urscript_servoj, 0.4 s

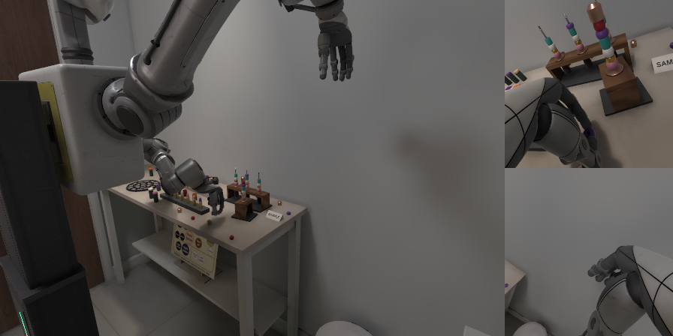R joints 25 126 -5 120 111 -59 34, 499 -455 1337, 0 0 -100, 100 0 0, 104, tips 9 -10 133, 25 112 135, 7 113 135, -11 113 131. L joints 54 20 -98 120 15 -107 140, 444 -48 841, 7 -16 -98, -92 -39 0, 4, tips 17 -36 122, 19 -65 123, 7 -47 73, -11 -45 65. Torso joints 783. Base. Camera -230 -766 1298, 75 60 -27, 62 -78 -2
servoj([0.4386, 2.1947, -0.0908, 2.0951, 1.9385, -1.0260, 0.5886]) # right
rq_move(0) # right
set_thumb([0.009, -0.010, 0.133]) # right
set_index([0.025, 0.112, 0.135]) # right
set_middle([0.007, 0.113, 0.135]) # right
set_ring([-0.011, 0.113, 0.131]) # right
servoj([0.9508, 0.3440, -1.7099, 2.0934, 0.2647, -1.8627, 2.4390]) # left
rq_move(246) # left
set_thumb([0.017, -0.036, 0.122]) # left
set_index([0.019, -0.065, 0.123]) # left
set_middle([0.007, -0.047, 0.073]) # left
set_ring([-0.011, -0.045, 0.065]) # left
set_torso([0.783])
set_base([0.000, 0.000, 0.0000])

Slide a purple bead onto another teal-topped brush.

servoj([1.0871, 0.3957, -1.5493, 2.2145, 0.4299, -1.8988, 2.3225]) # left
rq_move(254) # left
set_thumb([0.017, -0.039, 0.121]) # left
set_index([0.019, -0.063, 0.122]) # left
set_middle([0.007, -0.047, 0.074]) # left
set_base([0.000, 0.000, 0.0001])
